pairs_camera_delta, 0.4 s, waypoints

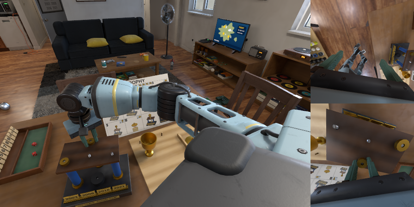R -253 147 592, 1 80 60, -76 39 -52, 28. L -351 238 40, -1 81 59, 7 -59 80, 110. Base. Head -46 37. Camera 1415, 0 -80 -60

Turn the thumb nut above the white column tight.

R: position x=+0 y=+1 z=-1 rotation rx=+0.0 ry=+21.1 rz=+16.4 grip=-13 | L: position x=+0 y=+0 z=+0 | base forward=+0 left=+0 turn_left=+0.0
